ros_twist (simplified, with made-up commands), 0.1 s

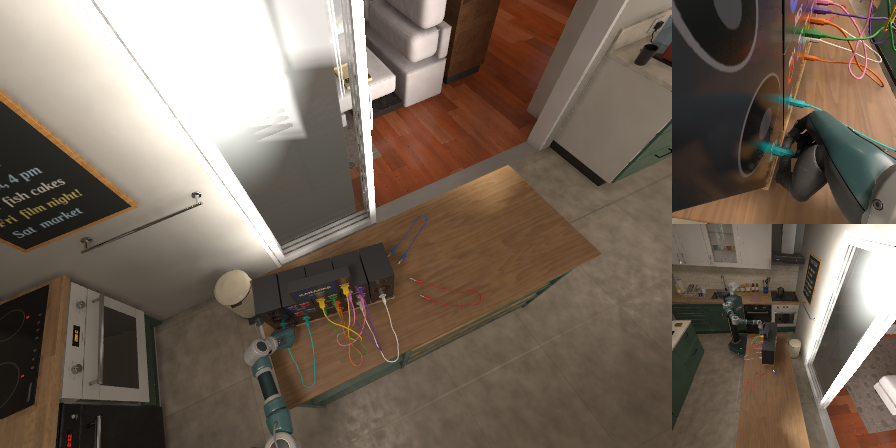R 742 -127 909, 38 40 -83, 40 -88 -24, 0, tips 15 36 105, 19 57 108, 7 45 63, -11 43 56, -22 42 51. Base. Camera 532 -595 2213, 49 23 -84, 22 -97 -14

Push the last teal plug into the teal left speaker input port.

twist: {linear: {x: -0.012, y: -0.001, z: -0.010}, angular: {x: 0.00, y: 0.00, z: 0.00}}
gripper: {position: 0.000}
thumb: {thumb_x: -0.001, thumb_y: -0.033, thumb_z: 0.016}
index: {index_x: 0.000, index_y: 0.019, index_z: 0.019}
middle: {middle_x: 0.000, middle_y: -0.003, middle_z: 0.011}
ring: {ring_x: 0.002, ring_y: -0.012, ring_z: 0.015}
little: {little_x: 0.000, little_y: 0.000, little_z: 0.000}
cmd_vel: {linear: {x: 0.000, y: 0.000}, angular: {z: 0.00}}
